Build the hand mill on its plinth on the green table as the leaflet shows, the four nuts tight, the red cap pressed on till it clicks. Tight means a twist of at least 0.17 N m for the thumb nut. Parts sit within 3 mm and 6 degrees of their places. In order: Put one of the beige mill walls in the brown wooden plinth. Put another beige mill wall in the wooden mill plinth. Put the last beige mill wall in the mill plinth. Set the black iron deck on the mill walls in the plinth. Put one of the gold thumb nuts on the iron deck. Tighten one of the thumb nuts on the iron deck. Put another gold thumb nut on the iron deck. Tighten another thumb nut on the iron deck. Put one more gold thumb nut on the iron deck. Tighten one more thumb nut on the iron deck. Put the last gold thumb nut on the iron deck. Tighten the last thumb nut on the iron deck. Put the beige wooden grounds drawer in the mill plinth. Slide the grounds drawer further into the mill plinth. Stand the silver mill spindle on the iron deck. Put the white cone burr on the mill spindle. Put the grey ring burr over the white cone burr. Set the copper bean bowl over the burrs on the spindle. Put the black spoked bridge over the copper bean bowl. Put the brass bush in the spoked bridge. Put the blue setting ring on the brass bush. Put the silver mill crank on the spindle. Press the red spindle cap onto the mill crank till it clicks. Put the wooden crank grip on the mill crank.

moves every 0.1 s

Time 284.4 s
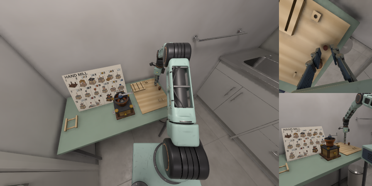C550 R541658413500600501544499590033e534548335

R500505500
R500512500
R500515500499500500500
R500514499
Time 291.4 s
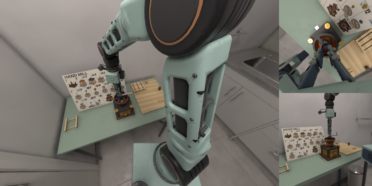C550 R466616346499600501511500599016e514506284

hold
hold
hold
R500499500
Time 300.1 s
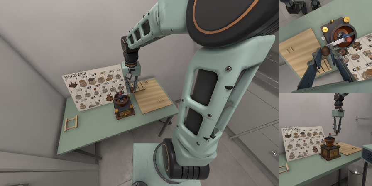C550 R486615351496600499402496483026e527504285

R500507500
hold
hold
R500500500500500500514
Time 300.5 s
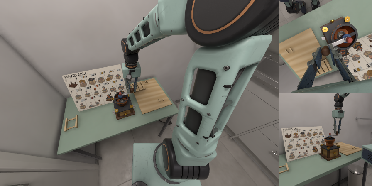C550 R486616352496600499402495483026e527505286

hold
hold
hold
R500498500
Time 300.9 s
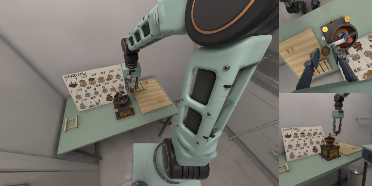C550 R486616352496600499402496483040e527505286

R500492500
R500485500500500500540
R500478500
R500473500
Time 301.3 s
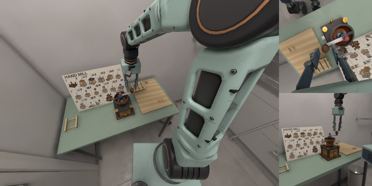C550 R486608352495600499402495483040e528504283

R500468500
R500465500
R500470500
R500479500
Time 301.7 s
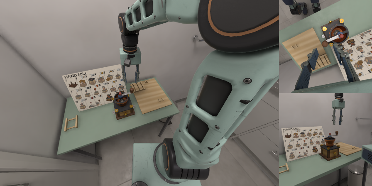C550 R486595352495600500402495483059e528502278

R499490500
R499497500
hold
hold
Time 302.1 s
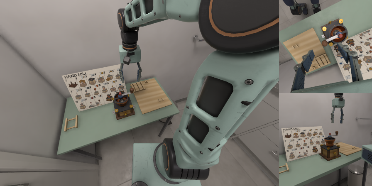C550 R486593351495600499402495483080e528502277

hold
hold
hold
hold
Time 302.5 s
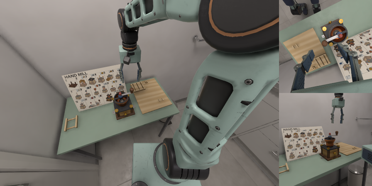C550 R486593351495600499402495483080e528502277

hold
hold
hold
hold
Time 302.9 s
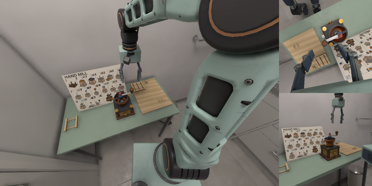C550 R486593351495600499402495483080e528502277

done
